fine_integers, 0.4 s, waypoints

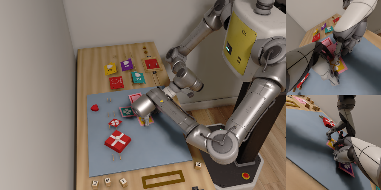R 481 52 11, 11 2 -99, 98 14 11, 0, tips 27 85 102, 31 119 131, 6 44 70, -11 41 63. L 560 77 16, -14 -2 -99, -11 99 0, 36, tips 14 -15 124, 16 -86 125, 7 -47 80, -11 -44 71. Base. Camera 720 895 942, -13 -72 -68, -98 18 0
48083,5207,1060,20101,23231,1300,0,2719,8519,10186,3096,11940,13110,564,4368,7021,-1055,4059,6311,56048,7747,1577,1639,-29969,134,3565,1363,-1478,12411,1627,-8643,12525,674,-4682,7992,-1076,-4365,7129,0,0,0

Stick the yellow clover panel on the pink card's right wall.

48063,5206,753,20153,23305,1027,0,2723,8472,10241,3122,11719,13195,583,4356,6889,-1046,4072,6372,56020,7714,1810,1638,-29970,148,3212,1368,-1729,12356,1626,-8384,12526,676,-4683,8003,-1074,-4365,7140,2,4,3
